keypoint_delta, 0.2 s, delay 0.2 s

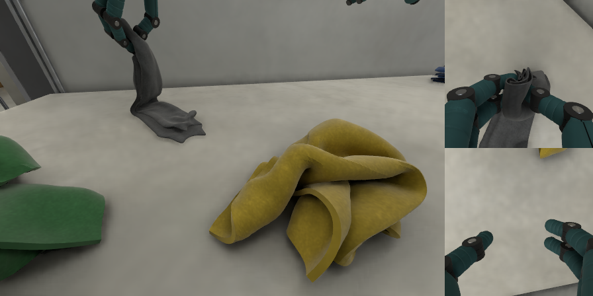R 231 -70 304, -1 100 9, -100 -1 1, 60, tips 0 -39 145, 12 38 147, -12 38 146. L -173 -13 361, -46 84 30, 49 -4 87, 0, tips 0 8 142, 12 -9 145, -12 -8 144. Base. Head 0 32. Camera 932, 0 53 85, 100 0 0

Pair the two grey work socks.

R500500500505500500496500500t500500500i500500500m500501500 L532529464492482525488482528t500476486i500520490m500519491 B500500500
